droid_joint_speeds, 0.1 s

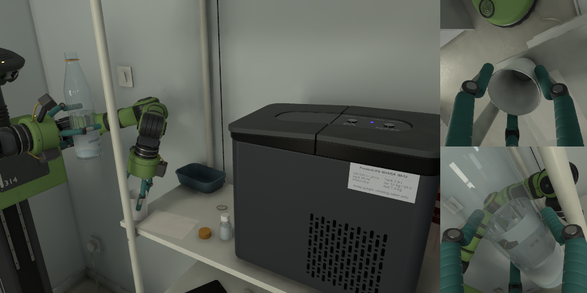R joints 125 47 -108 112 20 26 -85, 430 45 298, 6 100 -5, 100 -6 0, 81. L joints 106 33 -95 81 120 -97 50, 477 124 57, -25 -17 -95, -2 98 -17, 60. Torso joints 634. Camera 1162 -434 530, -53 77 -35, 83 56 -4

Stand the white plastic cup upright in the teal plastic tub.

[0.00, 0.00, 0.00, 0.00, 0.00, 0.00, 0.00, 0.25, 0.00, 0.01, 0.00, 0.02, 0.00, 0.00, 0.00, 0.43, 0.000]
